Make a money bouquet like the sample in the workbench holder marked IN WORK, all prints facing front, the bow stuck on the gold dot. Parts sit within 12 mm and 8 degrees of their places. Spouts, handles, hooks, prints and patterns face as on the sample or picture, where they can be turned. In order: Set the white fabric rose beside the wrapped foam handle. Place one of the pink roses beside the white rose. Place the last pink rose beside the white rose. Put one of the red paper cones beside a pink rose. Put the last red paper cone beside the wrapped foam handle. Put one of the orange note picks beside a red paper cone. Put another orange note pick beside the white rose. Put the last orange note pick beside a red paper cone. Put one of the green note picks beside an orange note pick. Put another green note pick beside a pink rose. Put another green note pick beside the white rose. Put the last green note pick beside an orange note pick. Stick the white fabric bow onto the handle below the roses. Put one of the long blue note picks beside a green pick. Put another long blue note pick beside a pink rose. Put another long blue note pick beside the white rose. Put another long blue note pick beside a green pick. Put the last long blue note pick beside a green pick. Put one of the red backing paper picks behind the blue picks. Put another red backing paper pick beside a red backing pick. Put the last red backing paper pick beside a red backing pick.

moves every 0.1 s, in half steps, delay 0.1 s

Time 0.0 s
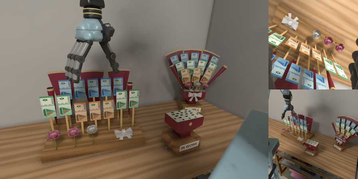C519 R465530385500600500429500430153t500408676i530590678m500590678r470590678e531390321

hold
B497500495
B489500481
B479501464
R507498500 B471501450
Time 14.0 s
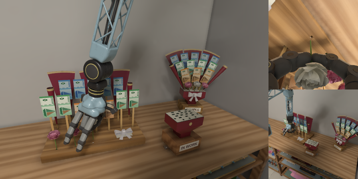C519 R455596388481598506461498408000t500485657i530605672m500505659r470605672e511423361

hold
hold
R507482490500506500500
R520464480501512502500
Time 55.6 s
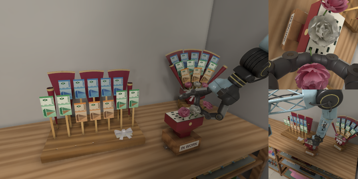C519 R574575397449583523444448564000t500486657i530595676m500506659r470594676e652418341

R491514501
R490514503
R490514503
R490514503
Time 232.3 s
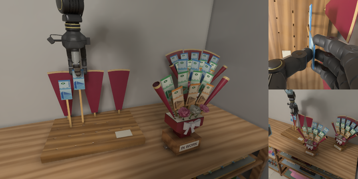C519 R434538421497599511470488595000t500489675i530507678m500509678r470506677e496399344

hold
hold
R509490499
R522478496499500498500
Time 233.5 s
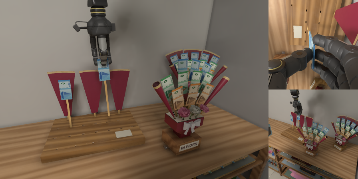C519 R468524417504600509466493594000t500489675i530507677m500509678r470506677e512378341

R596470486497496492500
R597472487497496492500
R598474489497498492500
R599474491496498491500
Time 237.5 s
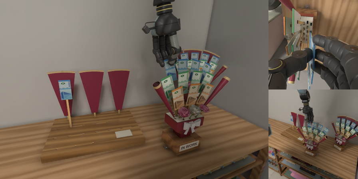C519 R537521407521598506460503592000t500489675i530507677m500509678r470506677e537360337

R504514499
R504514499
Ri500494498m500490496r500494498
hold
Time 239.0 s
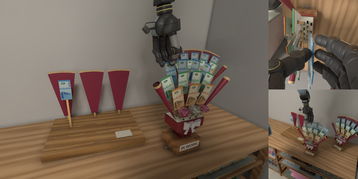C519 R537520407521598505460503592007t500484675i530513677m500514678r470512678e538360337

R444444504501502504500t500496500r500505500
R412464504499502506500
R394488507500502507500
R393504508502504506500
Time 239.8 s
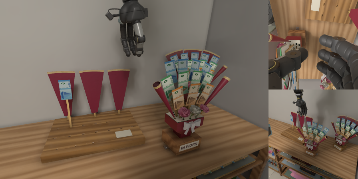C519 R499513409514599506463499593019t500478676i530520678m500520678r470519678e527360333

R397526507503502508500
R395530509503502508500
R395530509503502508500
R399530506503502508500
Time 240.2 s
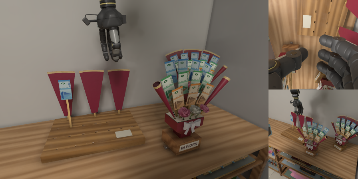C519 R476519411509599507465496594019t500478676i530520678m500520678r470519678e517369336

R399530506503502508500
R399532506501502509500
R400534508501502509500
R400534508503502508500
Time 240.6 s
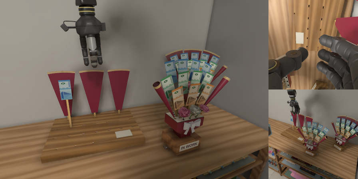C519 R453526412504600508467494594019t500478676i530520678m500520678r470519678e506379338

R399534506503502508500
R399534506503502508500
R409534506502502506500
R421532507502502506500
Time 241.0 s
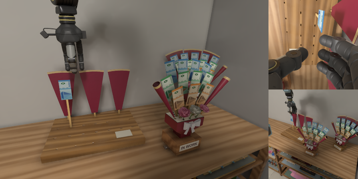C519 R431533414499600509469491595019t500478676i530520678m500520678r470519678e496393339

R445528505502500506500
R466522504
R485512503
hold
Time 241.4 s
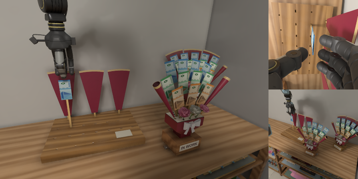C519 R420539415497600509470490595019t500478676i530520678m500520678r470519678e489404340

hold
hold
hold
R500514500
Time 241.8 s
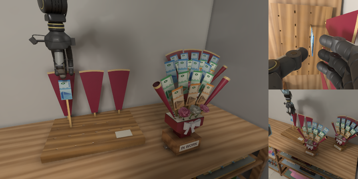C519 R419539415496599510470490595019t500478676i530520678m500520678r470519678e489405340

R498528501
R500538503
R498538504501502502500t500502500i500499501m500498500r500499500
R497532502t500506500i500496501m500495500r500495500
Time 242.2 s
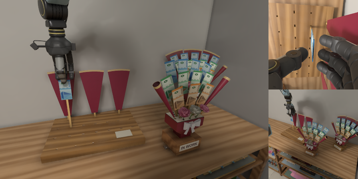C519 R419545415497599510470490595019t500478676i530520678m500520678r470519678e488408341

R498526501
R500516500t500506500i500494500m500495500r500495500
Rt500506500i500494500m500495500r500495500
Rt500506500i500494500m500495500r500495500
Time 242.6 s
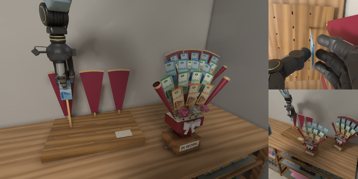C519 R419550416496599510471489595007t500484676i530515679m500514678r470514678e487413342

Rt500506500i500494500m500495500r500495500
Ri500495500m500495500r500495500
R500496500t500505497i500497498m500497498r500498499
R500478503t500511495i500495497m500495497r500496498e510488503
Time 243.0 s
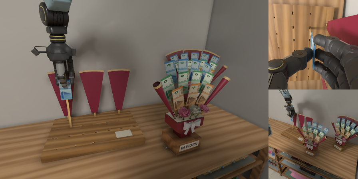C519 R419550416496599510471489595000t500488677i530509679m500510679r470509678e487412342

R499456506t500515492i500493496m500493496r500494497
R501444504i500494497m500492497r500494497
R501450502t500514493i500493497m500491497r500493497
R500470500
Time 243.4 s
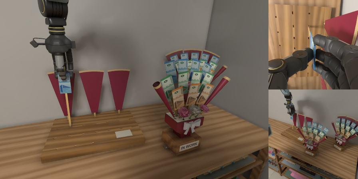C519 R419541416496599510471489595000t500490675i530508677m500510678r470509678e489408342

hold
hold
hold
R516486498500498497500
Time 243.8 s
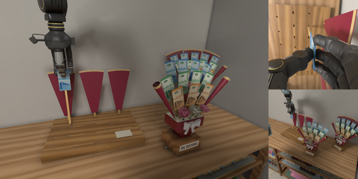C519 R419538416496599510471489595000t500490675i530508677m500510678r470508677e490405341

R535472494501498494500
R562462490500498490500
R587462484499498488500
R598464482500498486500
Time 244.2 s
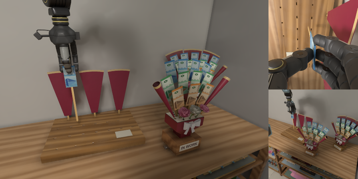C519 R429533415501599511469490594000t500490675i530508677m500510678r470508677e492398339

R602468481498498484500
R602470481498498484500
R602472481498496484500
R605474481498496484500
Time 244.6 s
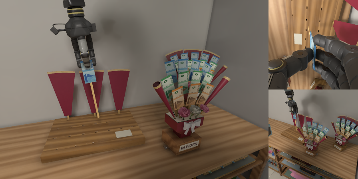C519 R448526411509599511467493594000t500490675i530508677m500510678r470508677e498384335

R604474480500498486500
R605474481501498484500
R605476481500498483500
R605478481498498484500
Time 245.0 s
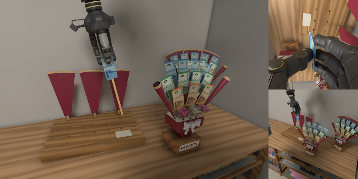C519 R474520407521597512463496593000t500490675i530508677m500510678r470508677e504372331

R605478481498498484500
R608480482498496484500
R602484481498496484500i500494498m500490496
R596490483500498486500e517480490
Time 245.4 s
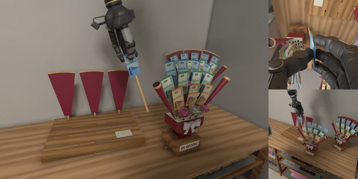C519 R498516403531594512461501592000t500490675i530508677m500510678r470508677e510364326

R584496487501498487500e514486495
R565506491500498490500
R541512495500500493500
R519510499
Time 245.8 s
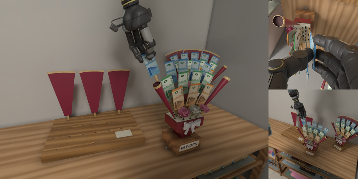C519 R514516400538592513460504591000t500490675i530508678m500510678r470508677e513361325

hold
hold
hold
R499500498
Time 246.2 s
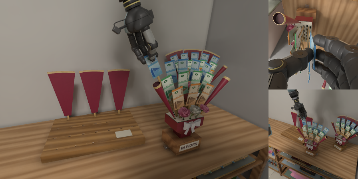C519 R516516400539591513460504592000t500490675i530508678m500510678r470508677e512361325

R502502496
R505506494
R505508494
R505508497
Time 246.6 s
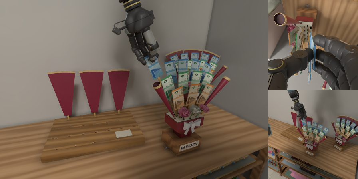C519 R516517400539591513460504592000t500490675i530508678m500510678r470508677e512361325

R504510499
R506510501
R506510501
R506508498
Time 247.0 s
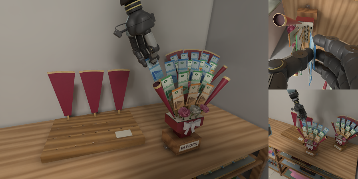C519 R517519399539591513460504592000t500490675i530508678m500510678r470508677e512362326

R509512499
R510514500500498500500
R508514501
R507512500
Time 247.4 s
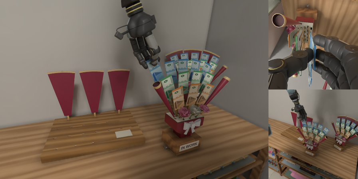C519 R518521399539591513459504591000t500490675i530508678m500510678r470508677e511363326

R508512501
R508512501
R508514501
R507514500
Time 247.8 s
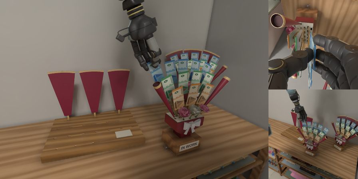C519 R519523399539591513459504591000t500490675i530508678m500510678r470508677e511364327

R507512500
R508512501
R510514500
R508514501
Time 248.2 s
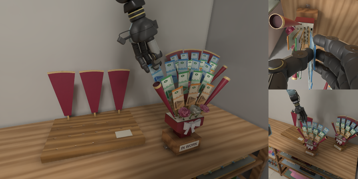C519 R520525399539591513459504591000t500490675i530508678m500510678r470508677e511365328

R508514501
R507512500
R507512500
R508514501
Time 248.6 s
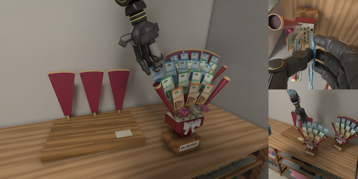C519 R521527399539591513459504591000t500490675i530508678m500510678r470508677e510367329

R508512501
R506508501
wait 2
R502502499t500511495i500495498
R500500500t500505498i500498499m500495498r500497499
R500500500t500500499i500501500m500500501r500501500
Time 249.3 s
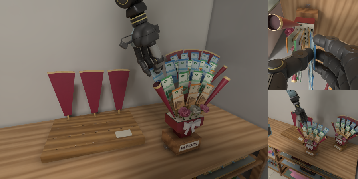C519 R522529399539591513459504591000t500490675i530508678m500510678r470508677e510368330

Rt500499500m500501500
Ri500501500r500501500
R500498500t500501500i500499500
R497490500t500500499i500501500m500501500r500501500
R492478499t500496500i500504500m500504500r500505500
R482454498501500502500t500490500i500510500m500508500r500509500
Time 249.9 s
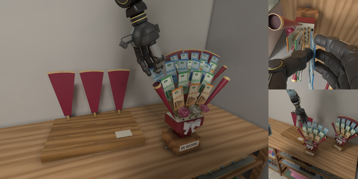C519 R522528399539591513459504591000t500488675i530510678m500512678r470510678e510367330

R474436504501500504500t500490500
R461440531500502510500t500493500
R450456561499504516500
R442484581498506518500
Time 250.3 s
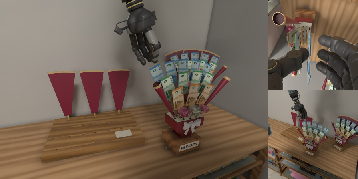C519 R515516401535593514459502591017t500479675i530519678m500519678r470519678e514361326

R441506586498506521500
R441522586498504521500
R444528587500504520500
R444534587502504520500
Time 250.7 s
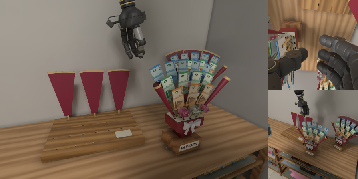C519 R502516419522597511463498593019t500478675i530520678m500520678r470519678e520367336

R444536587502504520500
R446538586501504519500
R447540584500502520500
R452540577501502519500
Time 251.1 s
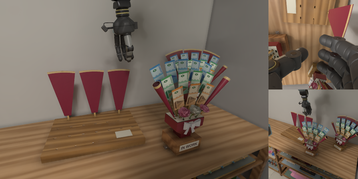C519 R489523438510599510467494594019t500478675i530520678m500520678r470519678e522382349

R461538565502504516500
R469532547502502513500
R482528530501500509500
R492516513
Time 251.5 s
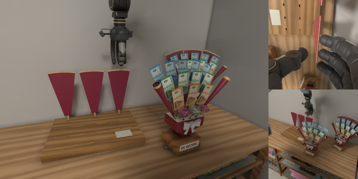C519 R480530452499600509470491595019t500478675i530520678m500520678r470519678e524398359

R498508504502502503500
R500500500
hold
R500502500
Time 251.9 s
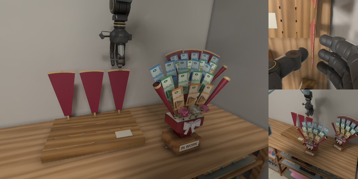C519 R479533454496599510471490595019t500478675i530520678m500520678r470519678e525400361

R500516503
R500528503
R501536504
R501540504t500501501i500498500m500498500r500499500
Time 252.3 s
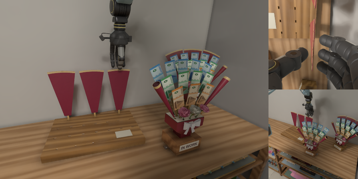C519 R479536455496599510471489595019t500478675i530520678m500520678r470519678e524402361

R501536504t500504501i500495500m500494500r500495500
R500528503i500495500
R501514502t500505500i500495500m500494500r500495500
R500504500t500506500i500495500m500494500r500495500
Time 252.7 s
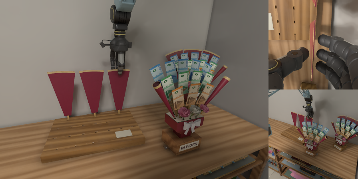C519 R479543455496599510471489595012t500480676i530516678m500515678r470516678e524408363

Rt500506500i500495500m500494500r500495500
Rt500506500i500494500m500494500r500495500
Rt500506500i500495500r500495500
R500496500t500503498i500499499m500498498r500499499
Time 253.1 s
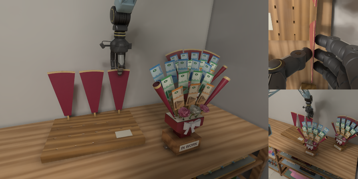C519 R479544456496599510471489595000t500486676i530510678m500509679r470510678e523409363

R500476503t500508496i500497498m500495497r500497498e509488499
R499456506t500514493i500494497m500492496r500495497
R501446504t500514493i500493497r500494497
R499450498500498500500t500514493i500493497m500491496r500493497
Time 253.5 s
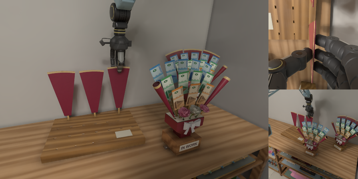C519 R479539456496599510471489595000t500488676i530509678m500509678r470509677e525406363

R497470500
R498488501
R500500500t500513494
hold
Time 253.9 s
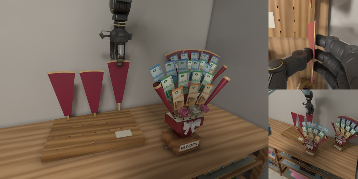C519 R479532456496599510470489595000t500489675i530509678m500508678r470509677e525402361

R503498498
R515488497498500501500
R532476497497500502500
R561468496493500505500
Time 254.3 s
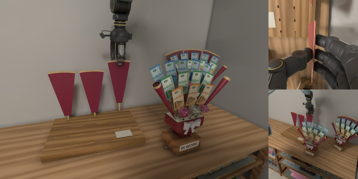C519 R480531456496599510470489595000t500489675i530509678m500508678r470509677e526401361

R587466492490500507500
R602470491490498507500
R605472491489498505500
R603474490487500507500
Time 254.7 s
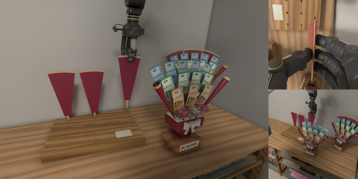C519 R494525455492600505470493595000t500489675i530508678m500508678r470509677e540392362

R602476488487500507500
R605476491489498508500
R603476490489498508500
R606478490489498505500
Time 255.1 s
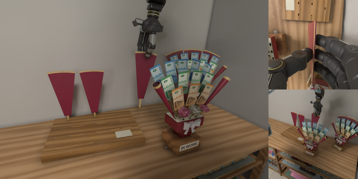C519 R516520452488599498469499595000t500489675i530508678m500508678r470509677e558387362

R603478490489500505500
R602480488487500507500
R605480489487498507500
R606482490489498508500
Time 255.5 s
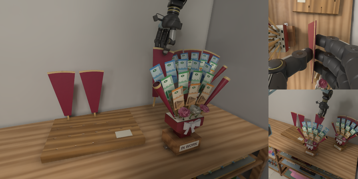C519 R539515450483598490469504595000t500489675i530508678m500508678r470509677e573385361

R603482490490500507500
R604486487489500505500e568514495
R601488487487498507500e565520498
R594492487489498508500
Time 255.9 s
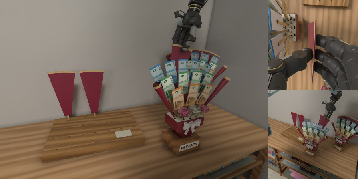C519 R562511448478596482467510594000t500489675i530508678m500508678r470509677e588387360

R581498486490498507500
R557506486492500503500
R533510488496500501500
R514510492
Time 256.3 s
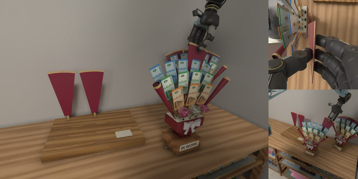C519 R582510444473593474466515593000t500489675i530508678m500508678r470509677e598391360

hold
hold
hold
R499502498
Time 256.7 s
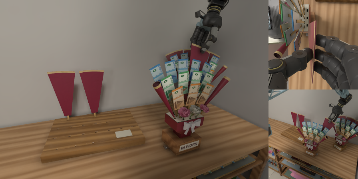C519 R584511443473593474465516592000t500489675i530508678m500508678r470509677e599391360

R498504494
R499506491
R500506493
R498508494
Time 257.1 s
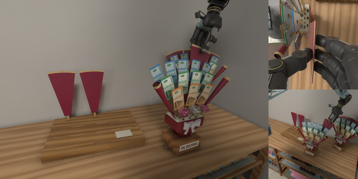C519 R584512442473593474465516592000t500489675i530508678m500508678r470509677e600391360

R497508495
R497510495
R498510497
R498510497
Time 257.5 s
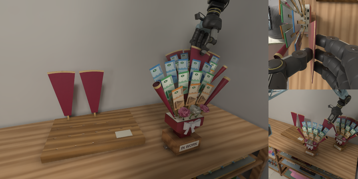C519 R584513441473593474465516592000t500489675i530508678m500508678r470509677e600391360

R498510497
R498510497
R498510497
R498510497
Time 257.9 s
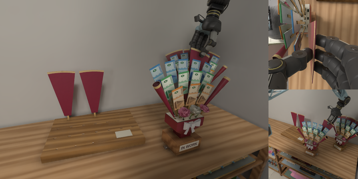C519 R583516440473593474465516592000t500489675i530508678m500508678r470509677e600392360

R497510495
R497508495
R497508495
R498510497
